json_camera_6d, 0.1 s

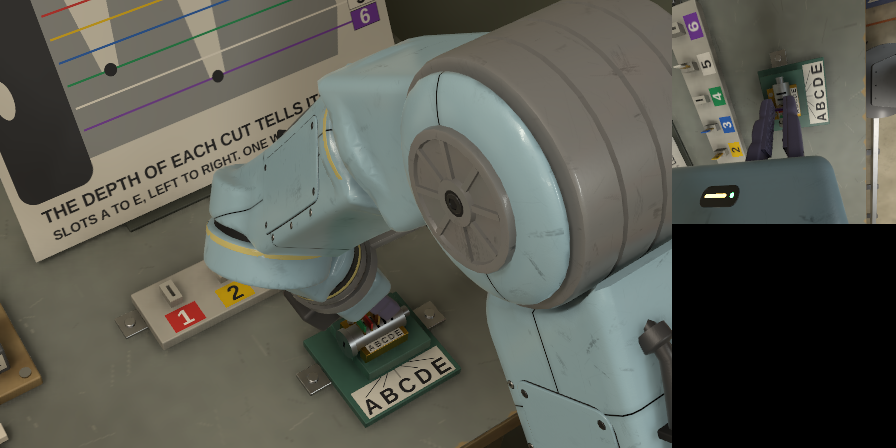R 37 64 855, 41 33 85, 55 65 -52, 11. Camera 770, 3 -64 -77
{"arm": {"position": [0.037, 0.064, 0.855], "rotation": [0.727, -0.681, -0.087, 0.550, 0.653, -0.521], "gripper": 0.011}}

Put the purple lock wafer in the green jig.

{"arm": {"position": [0.037, 0.067, 0.859], "rotation": [0.727, -0.681, -0.087, 0.549, 0.653, -0.522], "gripper": 0.000}}
